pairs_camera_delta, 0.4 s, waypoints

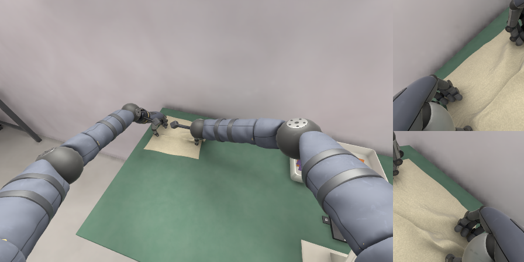R 8 38 836, -6 64 77, 21 -74 64, 40, tips 16 21 124, 21 77 125, 4 76 125, -12 72 122, -28 74 109. L -177 -4 873, 6 68 73, -47 67 -57, 50, tips 16 -17 125, 21 -79 126, 4 -85 125, -13 -87 122, -27 -85 110. Base. Head 0 48. Camera 661, 0 -67 -74

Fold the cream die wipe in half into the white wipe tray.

R: position x=+1 y=+1 z=+4 rotation rx=+0.0 ry=+0.1 rz=-0.1 grip=+1 thumb thumb_x=-1 thumb_y=+0 thumb_z=+0 index index_x=+0 index_y=+0 index_z=+0 middle middle_x=+0 middle_y=+1 middle_z=+0 ring ring_x=+0 ring_y=+0 ring_z=+0 little little_x=+0 little_y=+1 little_z=+0 | L: position x=+2 y=-2 z=+7 rotation rx=+0.4 ry=+0.3 rz=-0.2 grip=+6 thumb thumb_x=+0 thumb_y=+3 thumb_z=+0 index index_x=+0 index_y=-1 index_z=+0 middle middle_x=+0 middle_y=+5 middle_z=+0 ring ring_x=+0 ring_y=+7 ring_z=+0 little little_x=+0 little_y=+3 little_z=+0 | base forward=+0 left=+0 turn_left=+0.0
